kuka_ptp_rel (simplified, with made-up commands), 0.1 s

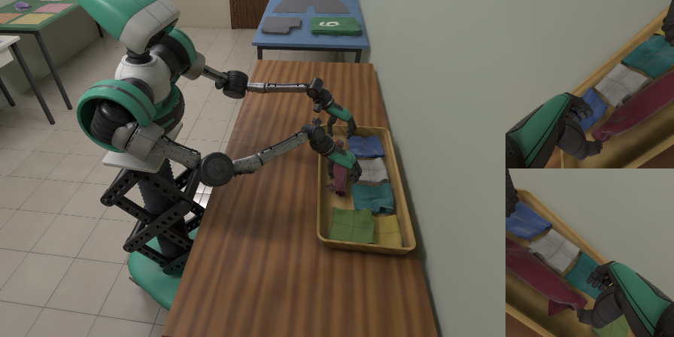R joints 62 4 -53 57 18 -64 40, 672 -1 871, 6 0 -100, 100 7 6, 49, tips 15 15 124, 21 79 125, 4 79 125, -13 80 122, -28 82 109. L joints 49 27 -30 70 31 -61 13, 674 245 868, 6 0 -100, -100 8 -6, 50, tips 15 -15 124, 21 -79 125, 4 -79 126, -13 -80 122, -28 -81 109. Torso joints 274. Base. Camera 527 -904 1680, -14 74 -66, 99 15 -3

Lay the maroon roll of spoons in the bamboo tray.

R: PTP_REL {A1 0.07, A2 0.12, A3 0.07, A4 0.30, A5 0.08, A6 -0.29, A7 -0.05}
R: GRIP(49.9)
R: SET_index({index_x 0.0, index_y 1.3, index_z 0.0})
R: SET_middle({middle_x 0.0, middle_y 1.8, middle_z 0.0})
R: SET_ring({ring_x 0.0, ring_y 1.3, ring_z 0.0})
R: SET_little({little_x 0.0, little_y 0.9, little_z 0.0})
L: PTP_REL {A1 0.02, A2 0.13, A3 0.07, A4 0.31, A5 0.08, A6 -0.27, A7 0.03}
L: GRIP(50.5)
L: SET_thumb({thumb_x -0.1, thumb_y 1.2, thumb_z 0.0})
L: SET_index({index_x 0.0, index_y -0.9, index_z 0.0})
L: SET_middle({middle_x 0.0, middle_y -1.8, middle_z 0.0})
L: SET_ring({ring_x 0.0, ring_y -0.9, ring_z 0.0})
L: SET_little({little_x 0.0, little_y -0.9, little_z 0.0})
